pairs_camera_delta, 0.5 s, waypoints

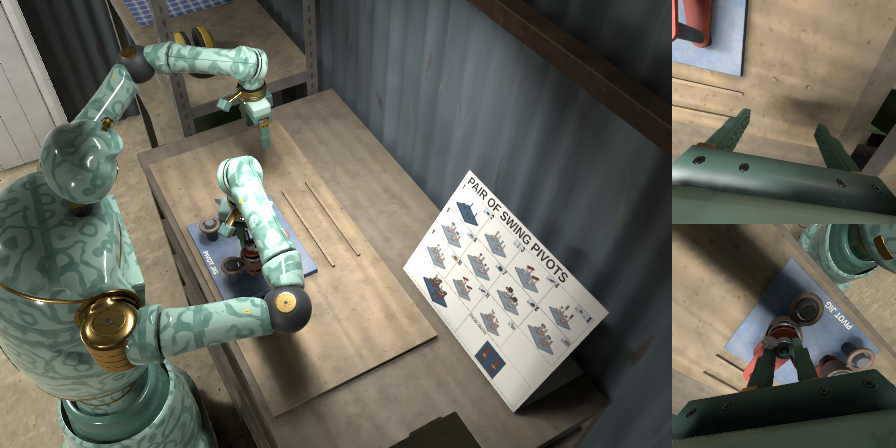R -191 41 1428, 1 66 75, -99 -10 9, 25. L -202 -237 1637, 1 66 75, -47 -66 58, 90. Base. Camera 1233, -1 -66 -75

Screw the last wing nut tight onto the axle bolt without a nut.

R: position x=+0 y=+1 z=+0 rotation rx=+0.1 ry=+0.7 rz=+0.9 grip=+35 | L: position x=+0 y=+0 z=+0 rotation rx=-0.1 ry=+0.0 rz=-0.1 | base forward=+0 left=+0 turn_left=+0.0
